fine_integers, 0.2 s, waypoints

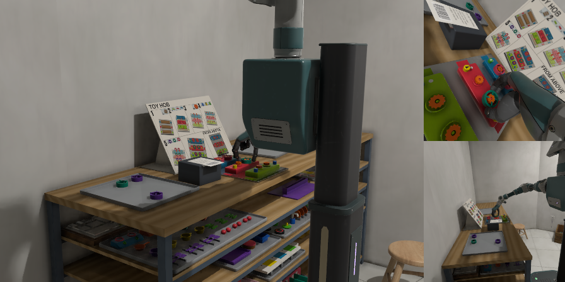R 482 -503 44, -1 0 -100, 88 47 -1, 42, tips 15 17 124, 24 74 126, 7 74 125, -10 43 56, -22 41 51. Base. Camera -500 1061 484, 58 -79 -20, -80 -59 0
48205,-50333,4360,-16128,-26884,125,4163,1485,1731,12447,2405,7437,12572,654,7350,12504,-1009,4298,5601,-2175,4144,5102,0,0,0

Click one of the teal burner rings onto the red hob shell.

48257,-50310,5200,-16130,-26884,122,5227,1487,1210,12445,2403,7984,12567,653,7984,12502,-1007,4134,6182,-2128,3994,5570,2,6,1
